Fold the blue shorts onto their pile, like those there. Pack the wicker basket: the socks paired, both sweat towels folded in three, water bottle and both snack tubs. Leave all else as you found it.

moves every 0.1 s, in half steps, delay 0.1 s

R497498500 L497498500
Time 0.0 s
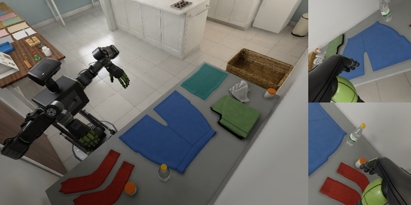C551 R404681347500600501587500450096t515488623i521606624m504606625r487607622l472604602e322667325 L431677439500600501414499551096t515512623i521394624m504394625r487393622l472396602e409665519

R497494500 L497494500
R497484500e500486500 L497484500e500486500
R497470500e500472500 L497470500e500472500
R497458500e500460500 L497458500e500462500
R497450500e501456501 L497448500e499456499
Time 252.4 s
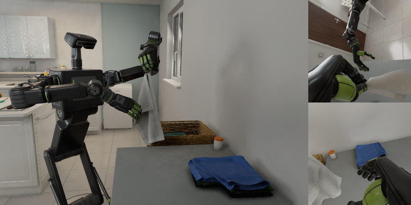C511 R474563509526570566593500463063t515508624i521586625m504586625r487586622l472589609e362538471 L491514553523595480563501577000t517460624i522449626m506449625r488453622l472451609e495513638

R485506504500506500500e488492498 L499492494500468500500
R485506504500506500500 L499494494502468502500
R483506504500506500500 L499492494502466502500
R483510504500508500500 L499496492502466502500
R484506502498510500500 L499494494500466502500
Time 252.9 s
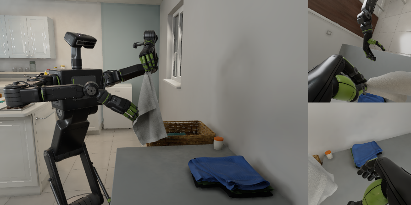C511 R470565510530570564591500458063t515508624i521586625m504586625r487586622l472589609e358537470 L492513551526596489536501593000t517460624i522449626m506449625r488453622l472451609e494509639

R483506504498510500500 L499494494500466502500
R483506506500508500500 L501494494500466502500
R483508506500508500500 L501494494500468502500
R483508506500508500500 L501494494500468502500
R483508506500508500500 L499494494500466502500e491482491
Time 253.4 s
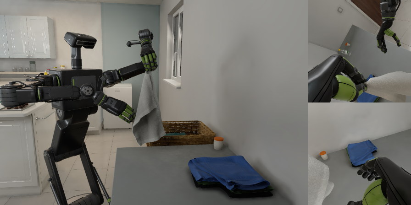C511 R466568511535571561587500450063t515508624i521586625m504586625r487586622l472589609e354537470 L492512550526597497506501600000t517460624i522449626m506449625r488453622l472451609e492506637

R483508506500508500500e488498498 L499494494500466502500
R485508506500508500500 L499494494500466502500
R487506508500510498500 L501494494500466502500
R487510508500510500500 L503496494500466502500
R487510508500508500500 L503498494500466502500
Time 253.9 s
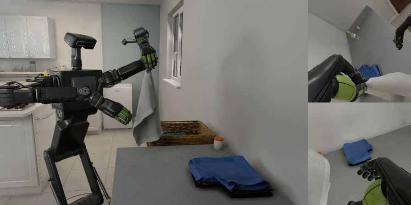C511 R463570512540570558582500443063t515508624i521586625m504586625r487586622l472589609e351538470 L493512548523597505475501597000t517460624i522448626m506449625r488453622l472451609e490501634

R489508509500508500500 L501496494500468502500e490478483
R489508511500508500500 L501496494500468502500
R488508513500508500500 L501496496500466502500
R490508513500510500500 L501498496498466502500
R492508517500510500500 L501500494498466502500
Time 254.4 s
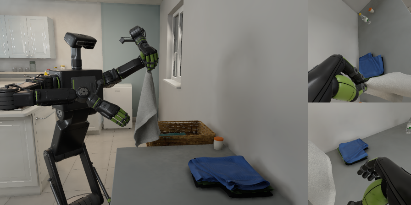C511 R460573514544571555578500437063t515508624i521586625m504586625r487586622l472589609e350541470 L494511546519598512446500584000t517460624i522448626m506449625r488453622l472451609e488496629

R491508521500510500500 L501500494498466502500
R491510521498510500500 L502500496498466502500
R489508523500510500500 L502500496498468502500
R491508525500510500500 L501498496500468502500e487484476
R491508525500510498500 L501498496500466500500
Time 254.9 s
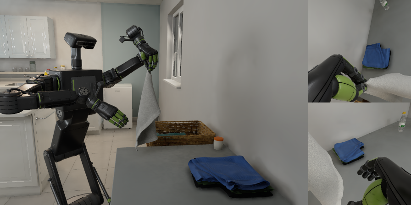C511 R458576519549571551571500430063t515508624i521586625m504586625r487586622l472589609e353545470 L495512545513598514423501564000t517460624i522448626m506449625r488453622l472451609e485492623

R491508525500510498500 L501500496498466500500e481478477
R491510525500510500500 L503502494498466502500e476472481
R492508527500510500500 L501498494498466502500e474470481
R494508528500510500500 L501498496498466502500e473472478
R495508526500510500500 L502500496498468502500e473474478
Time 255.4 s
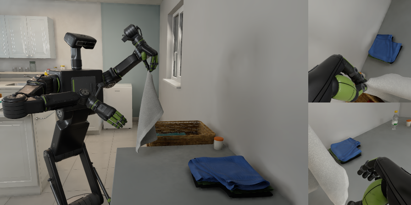C511 R457579525554570546565500424063t515508624i521586625m504586625r487586622l472589609e358550472 L495512543507598516407500536000t517460624i522448626m506449625r488453622l472451609e479485617

R495508526500510500500 L502498496498468502500e471474476
R495506526500510500500 L501498496498466500500e469474474
R495506526500510500500 L501498496498466500500e469478472
R495506524500512500500 L502498496498466500500e470480470
R497506524500512500500 L502498496498466500500e470484468
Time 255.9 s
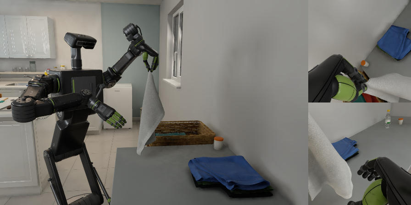C511 R456581531558570541557500418063t515508624i521586625m504586625r487586622l472589609e366554474 L496513541501599515400500506000t517460624i522448626m506449625r488453622l472451609e471479611

R497506524500512500500 L502498496498466500500
R495506524500512500500 L501498496498468500500
R497504524500510500500 L500498498498468500500
R497504524500510500500 L502498498498466498500
R497504524500512500500 L502498496498466498500
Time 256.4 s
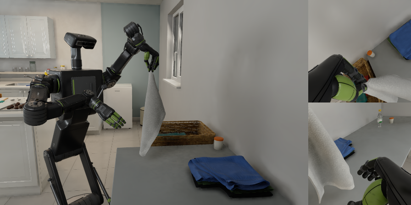C511 R455583536562571535549500413063t515508624i521586625m504586625r487586622l472589609e373558478 L497512540497599513402500478000t517460624i522448626m506449625r488453622l472451609e467478604

R497506526500512500500e542504520 L502498496498466500500e483506461
R497506526500512500500e544490520 L501500496498466500500e475502462
R497504524500512500500e544484518 L500498498498468500500e467498461
R497502522500510500500e540488519 L500498498498470500500e465498461
R497502520498508500500e534490519 L500496498498474500500e466502463
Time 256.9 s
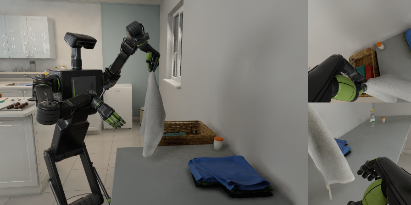C511 R455585543565571527538501407063t515508624i521586625m504586625r487586622l472589609e387557484 L498513538494599510415500447000t517460624i522448626m506449625r488453622l472451609e460479593

R500500516498506500500e526488514 L500496498498480500500e474504470
R500500512500504500500e519488509 L500498500498486500500
Re508492503
Le493502491
hold
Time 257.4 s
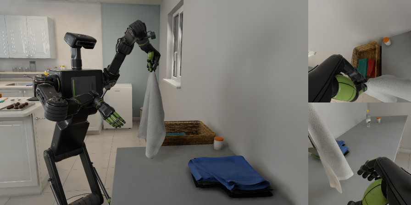C511 R455585545567571524534500406063t515508624i521586625m504586625r487586622l472589609e391555487 L498513538493599508423499436000t517460624i522448626m506449625r488453622l472451609e456479589

hold
hold
hold
hold
hold
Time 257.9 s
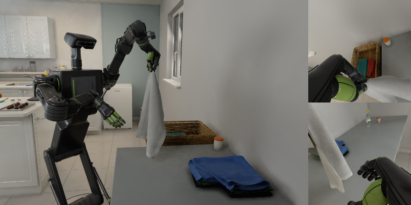C511 R455585545566571524534500406063t515508624i521586625m504586625r487586622l472589609e391555487 L498512538493599508423499436000t517460624i522448626m506449625r488453622l472451609e455479589

hold
L498498504
hold
hold
L498498504
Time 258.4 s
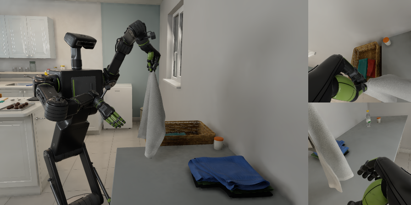C511 R455585545566571524534500406063t515508624i521586625m504586625r487586622l472589609e391555487 L498513538493599508423499436000t517460624i522448626m506449625r488453622l472451609e455479589

hold
hold
hold
hold
hold
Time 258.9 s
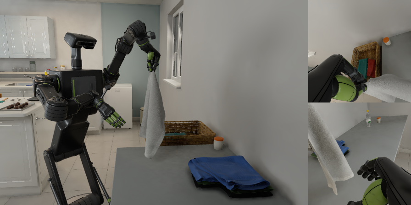C511 R455585545566571524534500406063t515508624i521586625m504586625r487586622l472589609e391555487 L498513538493599508423499436000t517460624i522448626m506449625r488453622l472451609e455478589

hold
hold
hold
hold
hold
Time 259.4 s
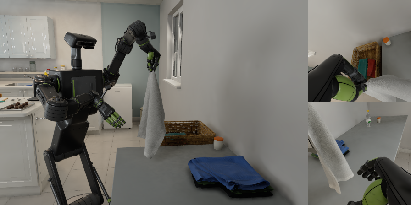C511 R455585545566571524534500406063t515508624i521586625m504586625r487586622l472589609e391555487 L498513538493599508423499436000t517460624i522448626m506449625r488453622l472451609e455478589

hold
hold
hold
hold
hold
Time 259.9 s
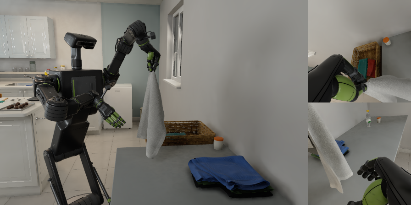C511 R455585545566571524534500406063t515508624i521586625m504586625r487586622l472589609e391555487 L498513538493599508423499436000t517460624i522448626m506449625r488453622l472451609e455478589

hold
hold
hold
hold
hold
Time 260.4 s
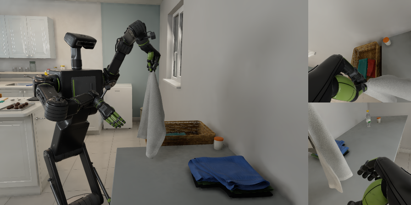C511 R455585545566571524534500406063t515508624i521586625m504586625r487586622l472589609e391555487 L498513538493599508423499436000t517460624i522448626m506449625r488453622l472451609e455478589

hold
hold
hold
hold
hold
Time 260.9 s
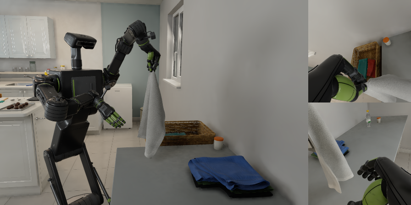C511 R455585545566571524534500406063t515508624i521586625m504586625r487586622l472589609e391555487 L498513538493599508423499436000t517460624i522448626m506449625r488453622l472451609e455478589

hold
hold
hold
hold
hold
hold
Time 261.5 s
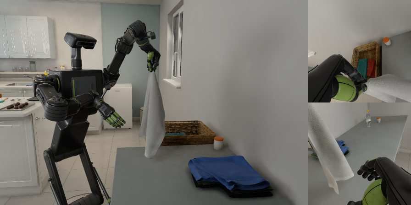C511 R455585545566571524534500406063t515508624i521586625m504586625r487586622l472589609e391555487 L498513538493599508423499436000t517460624i522448626m506449625r488453622l472451609e455478589

hold
hold
hold
hold
hold
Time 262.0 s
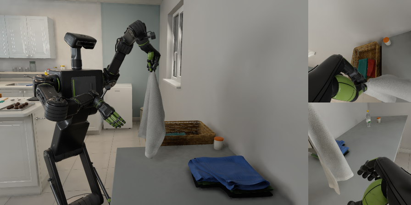C511 R455585545566571524534500406063t515508624i521586625m504586625r487586622l472589609e391555487 L498513538493599508423499436000t517460624i522448626m506449625r488453622l472451609e455478589

hold
hold
hold
hold
hold
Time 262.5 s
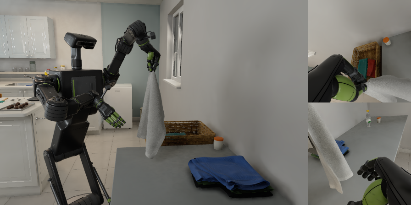C511 R455585545566571524534500406063t515508624i521586625m504586625r487586622l472589609e391555487 L498513538493599508423499436000t517460624i522448626m506449625r488453622l472451609e455478589

hold
hold
hold
hold
hold
hold
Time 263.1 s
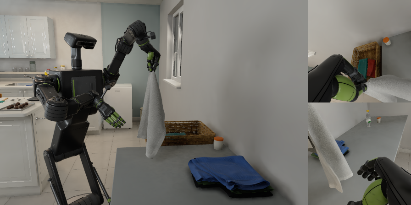C511 R455585545566571524534500406063t515508624i521586625m504586625r487586622l472589609e391555487 L498513538493599508423499436000t517460624i522448626m506449625r488453622l472451609e455478589

hold
hold
hold
hold
hold
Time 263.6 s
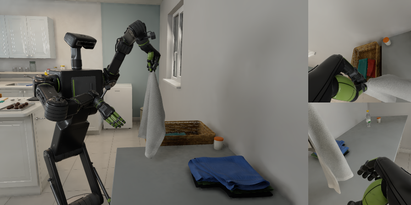C511 R455585545566571524534500406063t515508624i521586625m504586625r487586622l472589609e391555487 L498513538493599508423499436000t517460624i522448626m506449625r488453622l472451609e455478589

hold
R504502502t500502500i500499500r500497500l500497500e504494502
R510506503t501510500i500495500m500497500e508484501
R518512502500502498500t500505500i500498500m500499500r500498500e512478502
R524516501t501512499i500493500m500496500e514474502
R528520502t500496500i500501500m500499500e517476508
R532522502i500501500e515488508
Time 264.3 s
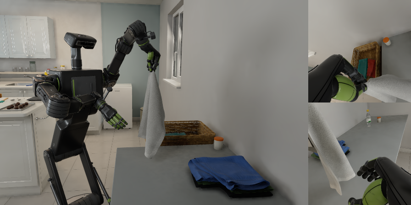C511 R459589545567570524533500406049t516518624i521580625m504583625r487584622l472586609e395550488 L498513538493599508423499436000t517460624i522448626m506449625r488453622l472451609e455478589

R532524502500502500500
R532524502
R532524504500502498500
R531526506
R531526506e516504516
